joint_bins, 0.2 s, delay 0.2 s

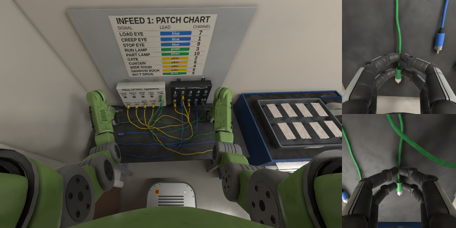R joints 9 19 11 70 138 124 123, 553 -269 26, 0 1 -100, 100 7 0, 0, tips 19 -7 144, 18 6 143, -18 11 145, -18 -11 144. L joints 22 25 0 75 137 125 118, 531 377 27, 0 -1 -100, -100 -7 0, 0, tips 19 7 143, 18 -5 143, -18 -12 144, -18 11 144. Torso joints 824. Base. Head 0 57. Camera 106 1 797, 54 0 -84, 0 -100 0

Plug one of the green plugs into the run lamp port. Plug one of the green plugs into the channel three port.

123 120 145 131 112 151 81 0 128 128 128 128 128 128 128 128 128 128 128 128 115 118 143 138 104 159 86 0 128 128 128 128 128 128 128 128 128 128 128 128 128 128 128 128 128 128
